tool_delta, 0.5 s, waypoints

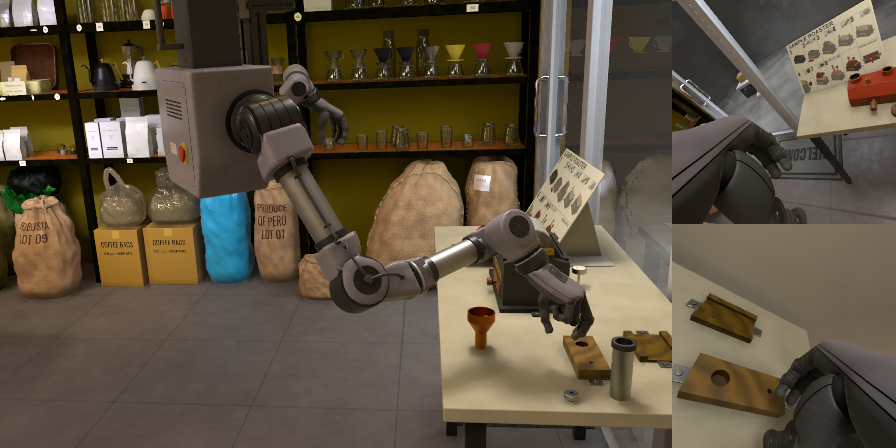R 420 576 1205, 0 100 0, 88 0 -47, 35, tips 14 22 124, 23 71 125, 5 71 125, -11 40 66, -27 37 59. L -24 317 2049, 0 100 -1, -88 -1 -47, 40, tips 15 -19 124, 23 -74 125, 5 -75 126, -13 -75 122, -34 -75 109. Base. Camera 662, -1 27 96, 100 5 0

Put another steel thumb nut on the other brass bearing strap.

R439491509500500508505t501498500i500503500m500503500r500500500l500501500 L500500500500500500499t500501500i500500500m500499500r500500500l500500500 B500500500
